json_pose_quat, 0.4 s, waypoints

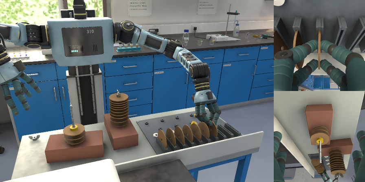R 522 -231 224, 7 37 -93, -99 17 0, 112, tips 19 -66 131, 19 66 131, -19 66 131, -19 -66 131. L 612 434 62, 53 0 -85, 0 100 0, 0, tips 18 8 131, 19 -8 132, -19 -8 132, -19 8 131. Base. Camera 1255 -88 534, -87 28 -39, 31 95 0
{"right": {"position": [0.522, -0.231, 0.224], "rotation": [0.148, -0.632, 0.750, 0.123], "gripper": 0.112, "thumb": [0.019, -0.066, 0.131], "index": [0.019, 0.066, 0.131], "middle": [-0.019, 0.066, 0.131], "ring": [-0.019, -0.066, 0.131]}, "left": {"position": [0.612, 0.434, 0.062], "rotation": [0.274, 0.000, 0.962, -0.001], "gripper": 0.000, "thumb": [0.018, 0.008, 0.131], "index": [0.019, -0.008, 0.132], "middle": [-0.019, -0.008, 0.132], "ring": [-0.019, 0.008, 0.131]}, "base": [0.000, 0.000, 0.000]}

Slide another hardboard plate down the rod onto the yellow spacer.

{"right": {"rotation": [0.148, -0.632, 0.750, 0.122]}, "left": {"position": [0.613, 0.433, 0.071], "rotation": [0.274, 0.001, 0.962, -0.002], "thumb": [0.018, -0.007, 0.123], "index": [0.019, 0.018, 0.116], "middle": [-0.019, 0.013, 0.119], "ring": [-0.019, -0.016, 0.118]}, "base": [0.000, -0.001, 0.000]}
